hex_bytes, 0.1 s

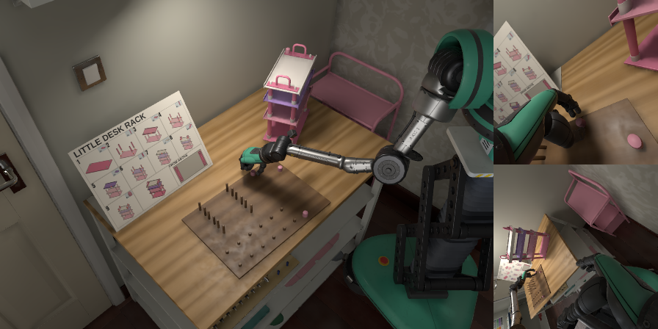R 773 898 1157, -86 13 -50, -26 72 64, 96, tips 15 -12 123, 21 106 124, 4 106 125, -13 107 122, -28 104 102. L 12 1119 999, -5 100 3, 80 6 -59, 27, tips 15 -26 124, 23 -69 125, 7 -69 125, -10 -40 66, -21 -39 59. Base. Camera 1152, -1 74 68, 100 1 0

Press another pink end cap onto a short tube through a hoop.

8008008008008008000008008008008008008008008008008008008008008008007FF80180C800800800CD58008008008008008008008008007F38007F6800800800800800800
